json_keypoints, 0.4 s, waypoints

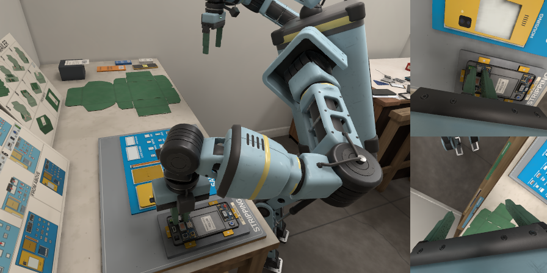R 425 77 271, 0 0 -100, 0 100 0, 110. L 234 666 43, 6 -5 -100, -71 -71 0, 13. Base. Camera 50 990 518, 32 -77 -56, -91 -42 5
{"right": {"points": [424.9, 77.1, 391.1, 424.9, 12.1, 271.1, 425.0, 142.1, 271.1]}, "left": {"points": [227.1, 673.1, 162.4, 222.9, 654.9, 42.7, 245.9, 678.0, 42.8]}, "base": [0.0, 0.0, 0.000]}

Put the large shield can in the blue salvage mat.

{"right": {"points": [424.9, 77.0, 391.3, 424.9, 12.0, 271.3, 425.0, 142.0, 271.3]}, "left": {"points": [246.9, 640.5, 181.6, 243.4, 623.1, 61.9, 265.1, 644.8, 62.1]}, "base": [0.1, -0.1, 0.000]}
